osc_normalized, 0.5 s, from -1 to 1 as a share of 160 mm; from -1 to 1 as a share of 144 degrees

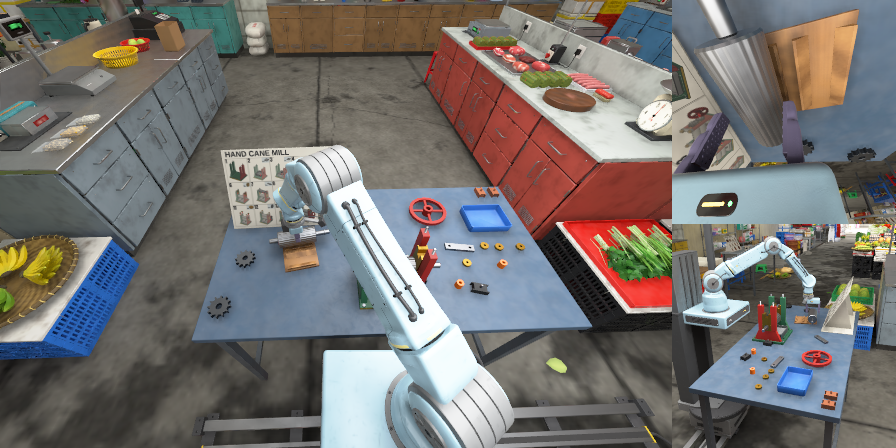R 561 318 74, 0 0 -100, -97 -22 0, 67. Base. Head 0 49. Camera 18 184 779, 65 0 -76, 0 -100 0

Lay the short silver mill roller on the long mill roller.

[0.001, -0.006, -0.221, 0.000, 0.000, 0.000, -0.86, 0.000, 0.000, 0.000, 0.000, 0.000]
